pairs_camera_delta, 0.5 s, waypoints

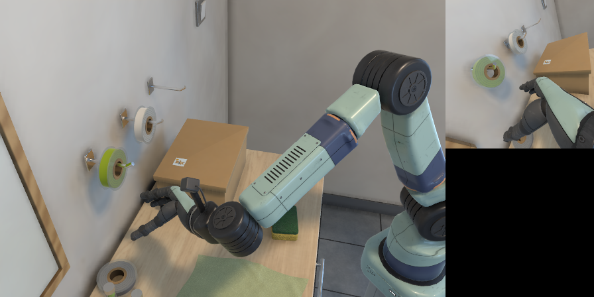R -167 136 829, -90 35 27, 3 -56 83, 96, tips 15 -12 123, 21 102 125, 4 106 126, -13 107 121, -27 101 104. Camera 1658, -1 -79 -61

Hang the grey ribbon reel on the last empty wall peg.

position x=-38 y=+81 z=+39 rotation rx=+10.3 ry=+4.2 rz=-35.9 thumb thumb_x=+0 thumb_y=-1 thumb_z=+0 index index_x=+0 index_y=+4 index_z=-1 middle middle_x=+0 middle_y=+0 middle_z=+0 ring ring_x=+0 ring_y=+0 ring_z=+0 little little_x=-1 little_y=+3 little_z=-2
